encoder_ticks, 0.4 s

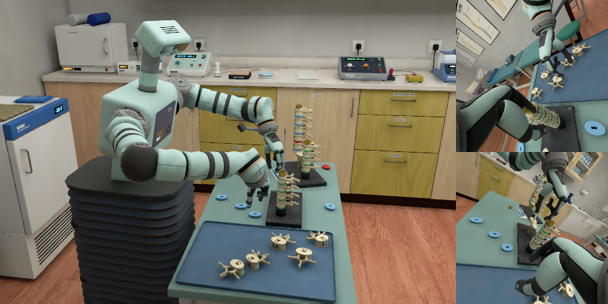R joints 75 81 -69 106 135 -57 -11, 484 -212 125, -22 13 -97, 50 87 0, 26, tips 12 13 104, 12 65 105, 6 37 62. L joints 82 28 -51 98 84 -94 61, 521 -67 175, 0 0 -100, -70 71 0, 15, tips 13 -18 104, 13 -56 104, 5 -37 55. Torso joints 179. Base. Camera 665 -1331 724, -21 91 -36, 97 22 -1
2899,2967,1267,3253,3589,1396,1923,26,12,13,104,12,65,105,6,37,62,2984,2368,1466,3168,3000,982,2748,15,13,-18,104,13,-56,104,5,-37,55,179,0,0,2048

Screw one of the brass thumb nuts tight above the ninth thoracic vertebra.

2899,2966,1267,3251,3590,1395,1923,26,12,13,104,12,66,105,6,37,62,2980,2379,1472,3166,3006,986,2733,18,13,-18,104,12,-61,105,5,-37,54,179,0,0,2048
